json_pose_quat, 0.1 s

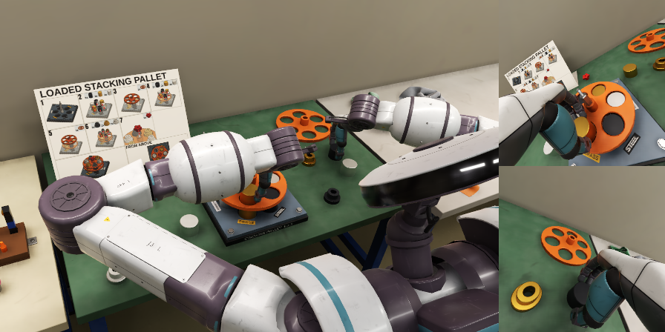R 805 -315 38, 1 0 -100, 91 -42 1, 59, tips 21 18 153, 34 97 154, 9 97 154. L 618 88 117, 0 0 -100, -97 -25 0, 41, tips 21 -28 153, 33 -88 154, 8 -90 154. Base. Camera -185 485 921, 70 -34 -63, -37 -92 8
{"right": {"position": [0.805, -0.315, 0.038], "rotation": [0.002, 0.843, 0.539, 0.002], "gripper": 0.059, "thumb": [0.021, 0.018, 0.153], "index": [0.034, 0.097, 0.154], "middle": [0.009, 0.097, 0.154]}, "left": {"position": [0.618, 0.088, 0.117], "rotation": [0.002, -0.789, 0.614, 0.000], "gripper": 0.041, "thumb": [0.021, -0.028, 0.153], "index": [0.033, -0.088, 0.154], "middle": [0.008, -0.090, 0.154]}, "base": [0.000, 0.000, 0.000]}

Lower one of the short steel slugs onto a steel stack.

{"right": {"gripper": 0.040, "thumb": [0.021, 0.029, 0.153], "index": [0.034, 0.087, 0.154], "middle": [0.009, 0.087, 0.154]}, "left": {"position": [0.618, 0.088, 0.115], "rotation": [0.000, -0.789, 0.615, 0.003], "gripper": 0.042, "thumb": [0.021, -0.027, 0.153], "index": [0.033, -0.089, 0.154], "middle": [0.008, -0.091, 0.154]}}
